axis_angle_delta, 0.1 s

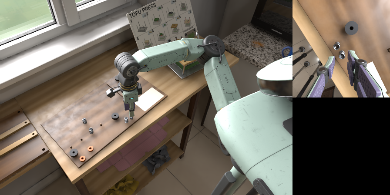R 540 288 73, 0 -1 -100, 99 -16 0, 27. Base. Camera -39 484 864, 59 -27 -76, -41 -91 1

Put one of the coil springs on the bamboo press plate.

position: 0.1 0.0 -0.5; rotation: 0.80 0.22 0.56 0.1
base: 0.0 0.0 0.0
